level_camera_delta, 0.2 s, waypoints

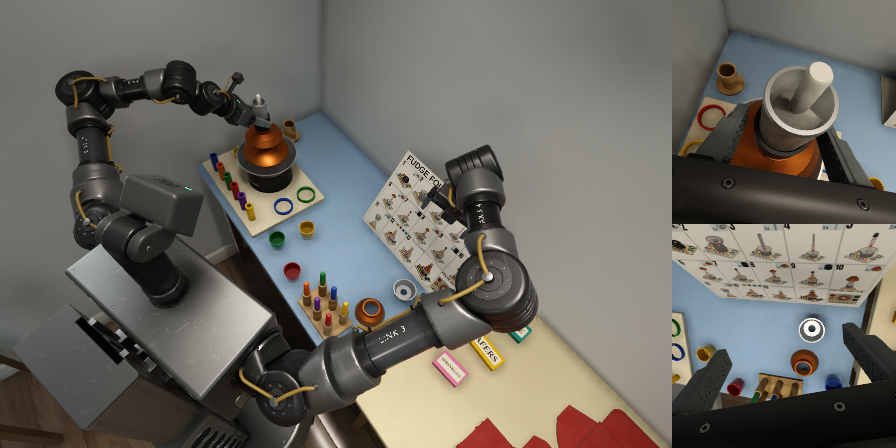R 305 779 534, -3 97 23, 77 17 -61, 110. L -204 827 940, 57 68 45, 62 0 -78, 68. Base. Camera 1867, 3 83 55, 100 -4 0

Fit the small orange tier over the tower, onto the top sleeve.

R500500500 L494491495 B500500500
